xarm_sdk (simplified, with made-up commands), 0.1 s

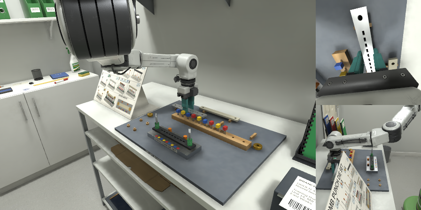R 829 241 35, 0 0 -100, 100 -1 0, 29. Base. Camera 169 -333 443, 58 71 -40, 75 -66 -7
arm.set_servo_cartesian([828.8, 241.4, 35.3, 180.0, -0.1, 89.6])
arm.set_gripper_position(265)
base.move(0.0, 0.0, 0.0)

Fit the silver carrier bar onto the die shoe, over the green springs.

arm.set_servo_cartesian([823.4, 238.2, 57.8, 179.9, -0.1, 89.6])
arm.set_gripper_position(3)
